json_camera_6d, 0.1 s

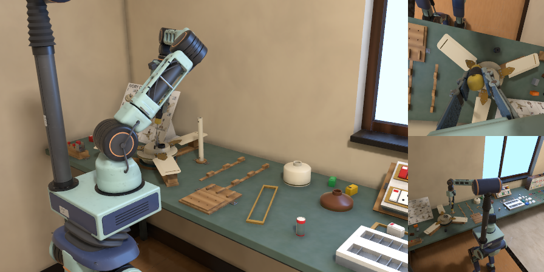R -180 -119 1647, -15 96 24, -95 -21 24, 31. Base. Camera 689, -3 -95 -31
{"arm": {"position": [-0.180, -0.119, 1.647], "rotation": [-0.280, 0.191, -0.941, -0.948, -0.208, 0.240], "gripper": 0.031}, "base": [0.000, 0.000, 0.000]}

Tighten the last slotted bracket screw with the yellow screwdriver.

{"arm": {"position": [-0.202, -0.126, 1.673], "rotation": [-0.102, 0.280, -0.955, -0.995, -0.043, 0.094], "gripper": 0.021}, "base": [0.000, 0.000, 0.000]}
